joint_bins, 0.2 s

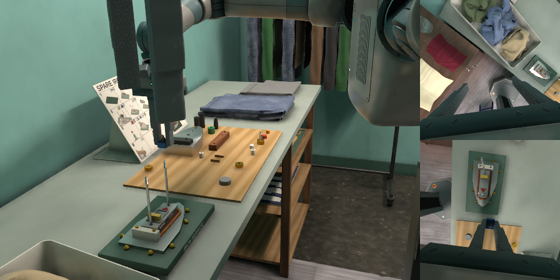R joints 94 30 -103 107 -90 79 4, 571 -109 194, 0 0 -100, 96 -29 0, 23. L joints 134 75 -104 110 -69 112 -112, 444 480 469, 0 0 -100, 50 -86 0, 128. Torso joints 784. Base. Camera 338 871 565, 11 -93 -35, -99 -10 -4

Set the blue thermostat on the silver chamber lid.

128 105 131 116 132 130 137 28 128 128 128 128 128 128 128 255 129 128 128 128
